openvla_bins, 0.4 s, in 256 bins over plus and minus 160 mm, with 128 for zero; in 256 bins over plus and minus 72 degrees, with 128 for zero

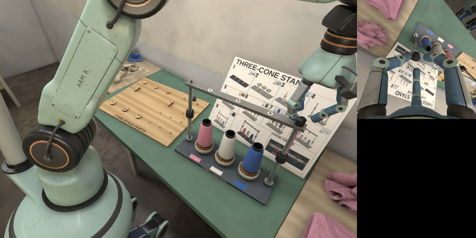R 290 -15 461, 0 75 66, -79 -40 46, 34, tips 0 -25 147, 22 13 146, -22 13 146. Base. Camera 1397, -1 -75 -66

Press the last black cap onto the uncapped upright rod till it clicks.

123 96 181 128 137 135 62 128 128 128 128 128 128 128 128 128 128 128 128
